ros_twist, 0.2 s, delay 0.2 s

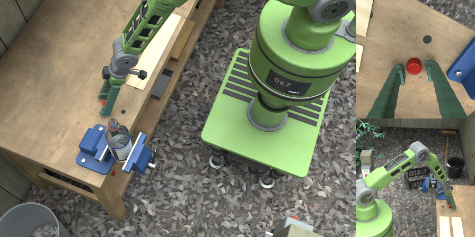R 455 -604 25, 19 -29 -94, 85 53 0, 50. Camera 999 -103 1327, -41 -15 -90, -38 93 1

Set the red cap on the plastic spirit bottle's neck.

twist: {linear: {x: 0.000, y: 0.000, z: 0.000}, angular: {x: 0.00, y: 0.01, z: -0.01}}
gripper: {position: 0.003}
